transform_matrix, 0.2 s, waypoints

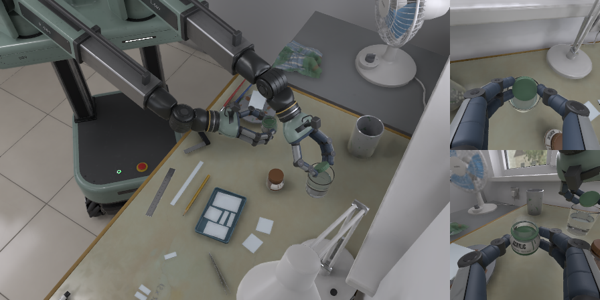R 547 462 80, 12 96 -26, 99 -13 0, 40, tips 0 -29 145, 12 27 146, -12 28 146. L 723 548 109, 67 38 -64, 49 -87 0, 33, tips 0 27 146, 12 -24 147, -12 -24 146. Camera 1259 185 1018, -57 12 -81, 22 97 -1
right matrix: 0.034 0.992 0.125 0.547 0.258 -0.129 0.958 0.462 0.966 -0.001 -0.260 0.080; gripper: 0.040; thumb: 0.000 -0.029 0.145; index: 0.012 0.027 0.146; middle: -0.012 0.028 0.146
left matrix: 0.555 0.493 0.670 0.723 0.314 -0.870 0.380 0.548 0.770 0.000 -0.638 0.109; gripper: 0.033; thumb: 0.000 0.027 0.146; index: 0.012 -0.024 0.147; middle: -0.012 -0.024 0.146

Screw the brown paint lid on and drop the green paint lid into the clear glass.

right matrix: 0.034 0.992 0.125 0.547 0.258 -0.130 0.958 0.462 0.966 -0.001 -0.260 0.080; gripper: 0.025; thumb: 0.000 -0.014 0.141; index: 0.012 0.015 0.142; middle: -0.012 0.016 0.144
left matrix: 0.555 0.493 0.670 0.722 0.314 -0.870 0.380 0.548 0.770 0.000 -0.638 0.110; gripper: 0.041; thumb: 0.000 0.032 0.146; index: 0.012 -0.029 0.147; middle: -0.012 -0.029 0.146
